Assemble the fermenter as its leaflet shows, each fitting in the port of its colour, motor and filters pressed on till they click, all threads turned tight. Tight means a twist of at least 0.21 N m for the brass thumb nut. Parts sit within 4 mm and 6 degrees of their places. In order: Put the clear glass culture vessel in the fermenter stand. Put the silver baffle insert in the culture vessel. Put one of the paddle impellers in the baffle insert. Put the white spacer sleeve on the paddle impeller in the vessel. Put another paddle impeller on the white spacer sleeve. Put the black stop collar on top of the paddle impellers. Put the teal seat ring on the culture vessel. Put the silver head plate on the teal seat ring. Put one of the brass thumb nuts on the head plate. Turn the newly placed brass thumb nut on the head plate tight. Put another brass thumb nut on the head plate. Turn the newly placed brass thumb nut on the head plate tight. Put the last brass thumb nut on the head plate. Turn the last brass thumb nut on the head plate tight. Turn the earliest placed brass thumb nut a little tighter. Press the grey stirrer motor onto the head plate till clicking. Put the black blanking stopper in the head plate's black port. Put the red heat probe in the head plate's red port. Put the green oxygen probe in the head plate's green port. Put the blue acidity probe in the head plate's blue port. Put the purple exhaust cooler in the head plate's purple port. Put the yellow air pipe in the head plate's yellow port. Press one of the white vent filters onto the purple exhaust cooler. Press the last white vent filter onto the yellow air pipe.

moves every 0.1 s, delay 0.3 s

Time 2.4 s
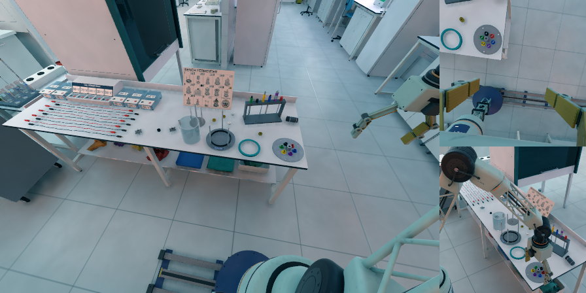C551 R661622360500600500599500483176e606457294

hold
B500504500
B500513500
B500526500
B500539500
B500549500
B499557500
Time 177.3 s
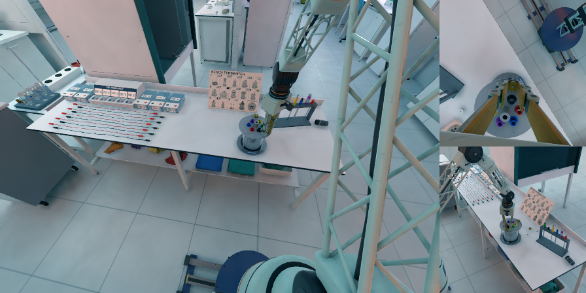C551 R568666414500600500419500441027e564484348

R500500501501512500500
hold
hold
R500500501500482500511
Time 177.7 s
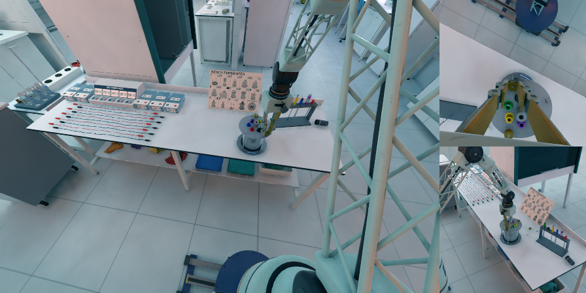C551 R568666414500600499401500485027e564484348

R500499501500466500500
R500498501500458500500
R500498501500457500500
R500498500500458500500
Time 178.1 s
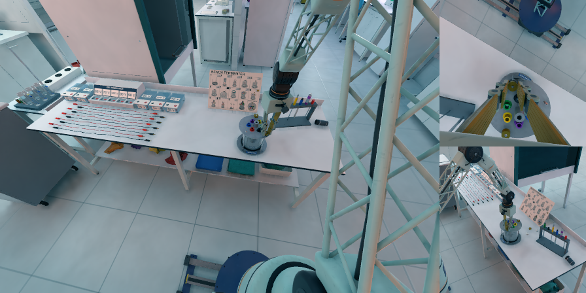C551 R568666414500600500404500471027e564484348

R500498500500459500500
R500498499500459500500
R500499499500459500500
R500500500500459500500
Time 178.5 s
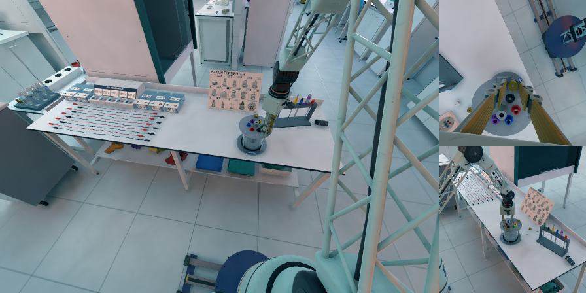C551 R568665414500600500438500421038e564483348

R500499501500459500500
R500499500500459500500
R500500500500459500500
R500500500500459500500
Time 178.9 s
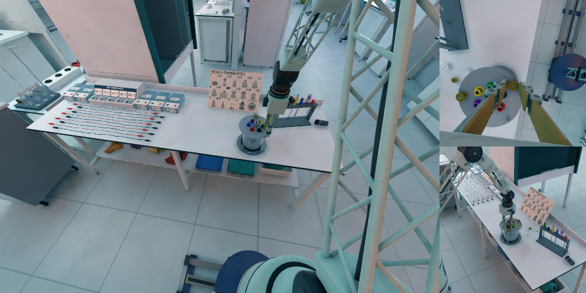C551 R568665414500600500494500400038e564483347

R500500500500459500500
R500500500500459500500
R500500500500459500500
R500500500500459500500
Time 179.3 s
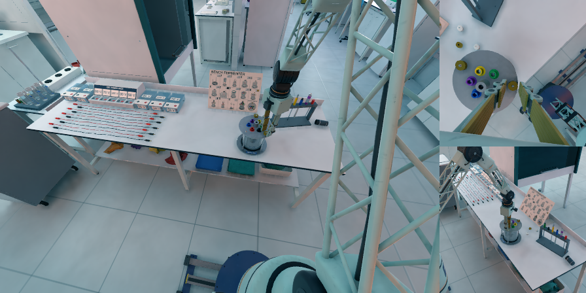C551 R568665414500600501552500414038e564483347

R500500500500459500500
R500500500500459500500
R500500500500459500500
R500500500500459500500
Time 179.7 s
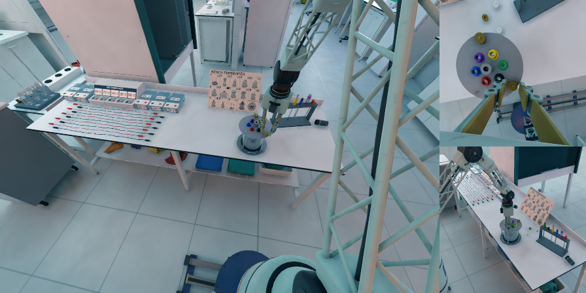C551 R568664414500600501591500459038e564483347

R500500500500458500500
R500500500500458500500
R500500500500458500500
R500500500500457500500
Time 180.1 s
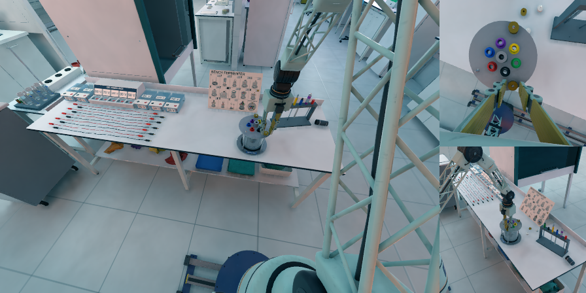C551 R568664414499600500598501518038e564483347

R500500500500457500500
R500500500500458500500
R500500500500458500500
R500501500500457500500
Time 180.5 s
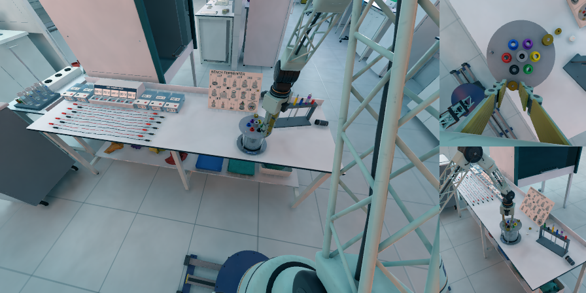C551 R568665414499600500569501572038e564483347

R500500500500457500500
R500500500500458500500
R500501500500458500500
R500502500500457500500
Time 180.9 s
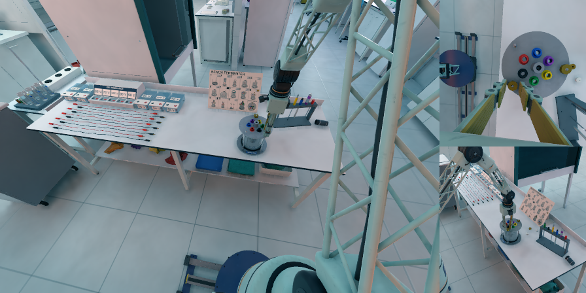C551 R568665414499600499514501599038e564483347

R500502500500457500500
R500502500500457500500
R500502499501458500500
R500502500501458500500
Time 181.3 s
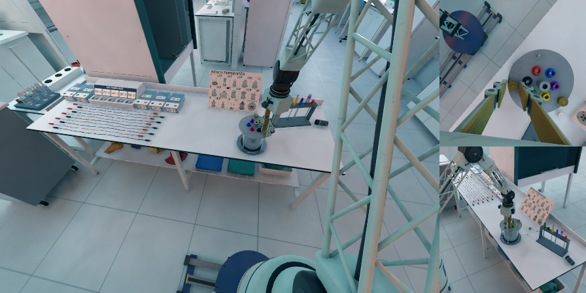C551 R568665414500600499453501588038e564483348

R500501500500459500473
R500501500500482500500
R500501500500515500500
R500500500500537500500
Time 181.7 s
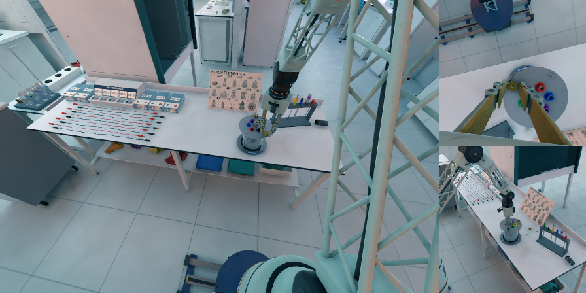C551 R568666414500600500410500544038e564484348

R500500500500544500500
R500500500500544500500
R500500500500543500500
R500500500500543500500
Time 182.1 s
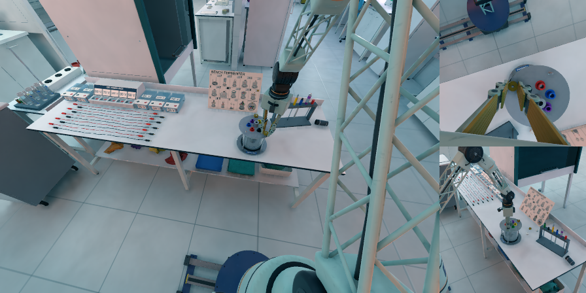C551 R568666414500600500423501563027e564484348

R500500500500543500500
R500500500500543500500
R500500500500542500500
R499500500500542500500
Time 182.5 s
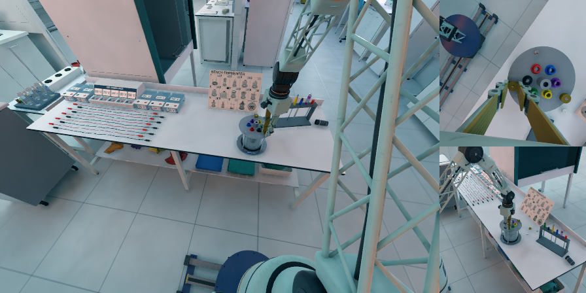C551 R568666414500600500475500597027e564484348

R499500500500543500500
R500500500500543500500
R500500500500543500500
R500500500500543500500
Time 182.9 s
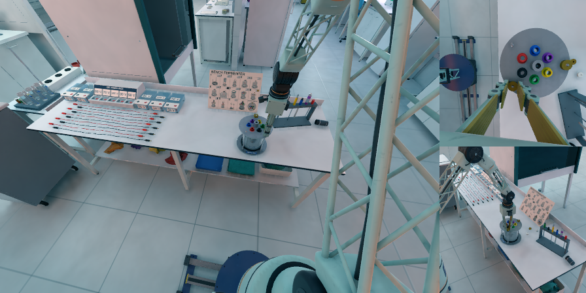C551 R568666414500600500536500593027e564484348

R500500501500542500500
R500500501500542500500
R500500501500542500500
R500500501500542500500
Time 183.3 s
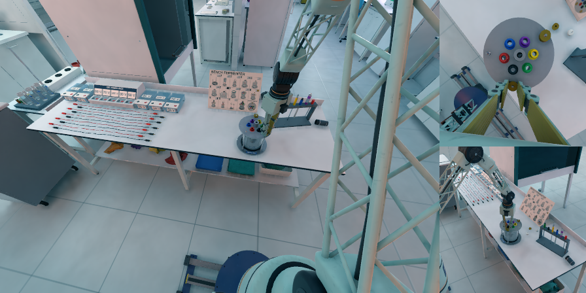C551 R568666414500600500584500554027e564484348

R500500501500542500500
R500500501500541500500
R500500501500541500500
R500500501500541500500
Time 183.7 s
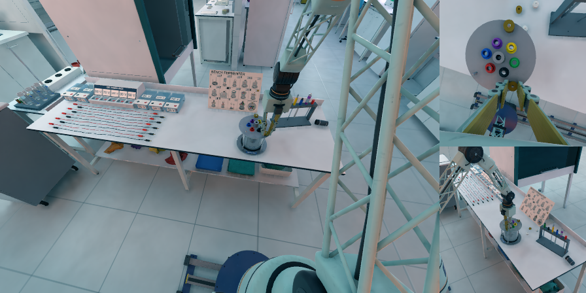C551 R568666414499600500600501495027e564484348

R500500501500541500500
R500500501500541500500
R500500501500541500500
R500500501500541500500
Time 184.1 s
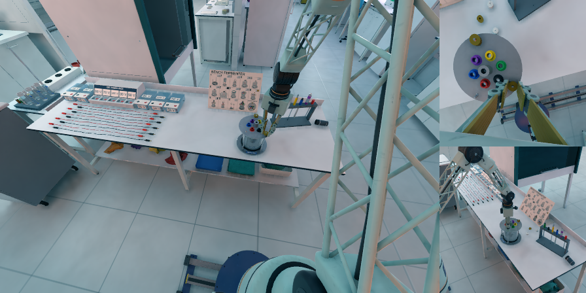C551 R568666414499600500580501439027e564484348

R500500501500541500500
R500500501500541500500
R500500501500541500500
R500500500500541500500
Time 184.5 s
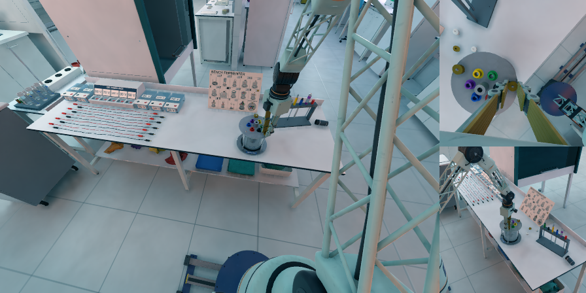C551 R568666414500600500531500405027e564484348

R500500500500541500500
R500500500500541500500
R500500500500541500500
R500500500500541500500
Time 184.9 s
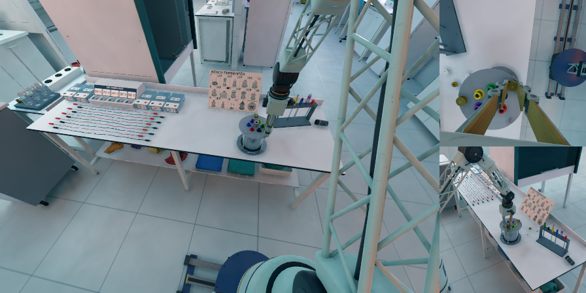C551 R568666414500600500472500404027e564484348

R500500500500541500500
R500500500500541500500
R500500500500541500500
R500500500500533500500
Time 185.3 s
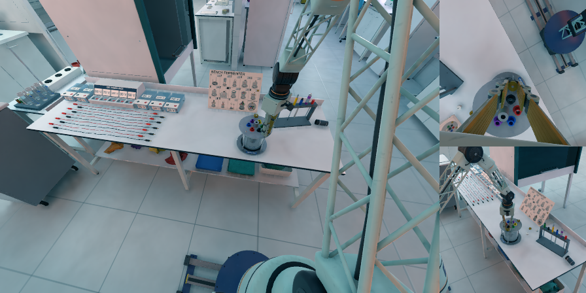C551 R568666414500600500423500437027e564484348

R500500500500517500500
R500500500500505500500
hold
hold
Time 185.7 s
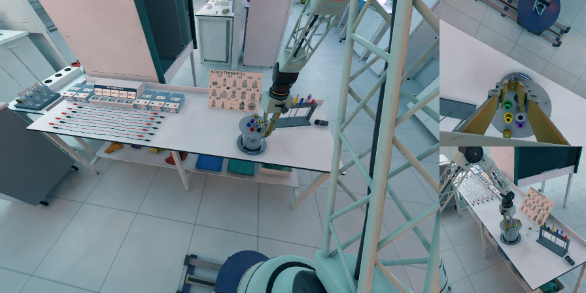C551 R568666414500600500401500483027e564484348

R500500500500483500511
R500499500500466500500
R500498500500459500500
R500498500500459500500
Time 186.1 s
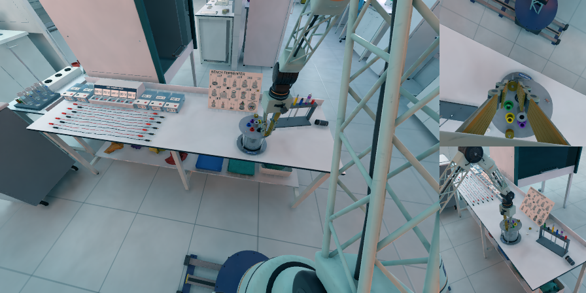C551 R568666414500600500401500483027e564484348

R500498500500459500500
R500498500500459500500
R500498500500459500500
R500499500500459500500
